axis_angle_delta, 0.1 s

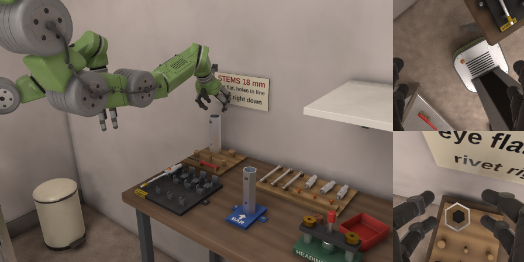R 754 -33 207, 53 20 -83, 35 -94 0, 56, tips 18 -36 147, 18 36 147, -18 37 146, -18 -36 146. L 375 108 215, 3 -10 -99, -50 -86 7, 126, tips 18 74 147, 18 -74 147, -18 -74 147, -18 74 147. Base. Camera -153 -905 603, 63 68 -37, 73 -69 -4

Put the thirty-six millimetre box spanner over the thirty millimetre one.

right position: 0.5 0.6 -0.9; rotation: 0.48 -0.58 0.66 0.5; gripper: 5.6; thumb: 0.0 0.0 0.0; index: 0.0 0.1 0.0; middle: 0.0 0.0 0.0; ring: 0.0 0.0 0.0
left position: 0.0 0.0 0.0
